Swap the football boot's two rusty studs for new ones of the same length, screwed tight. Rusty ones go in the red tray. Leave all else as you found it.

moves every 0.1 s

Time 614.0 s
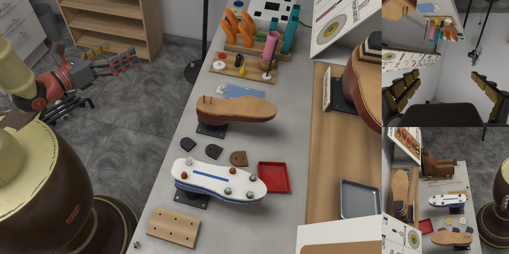C554 R449631416569507572429529565132e387523352

R499498499500500500460
R508497495496502502460
R522496489491506505460
R534494484487508507500e476478469
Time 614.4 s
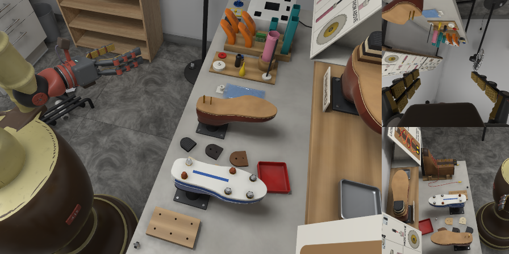C554 R455630414572516568431530566132e385520349

R538494481484509509500e470480468
R539493480484509510500
R539493480484509511460
R540497478483509512460
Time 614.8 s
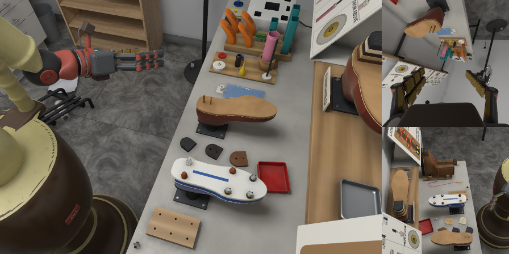C554 R471628406574539555434535566105e376512339

R538499475484509513460
R530503468485508514460
R521508462486508514460
R513512458486507514460
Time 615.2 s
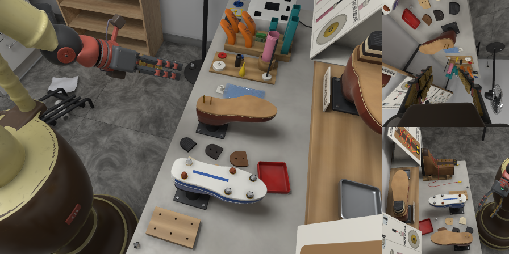C554 R483631393569562537433535566068e375508337

R508515457487507515460
R506514462489505513466
R505511470492504510500
R504509475494503508500
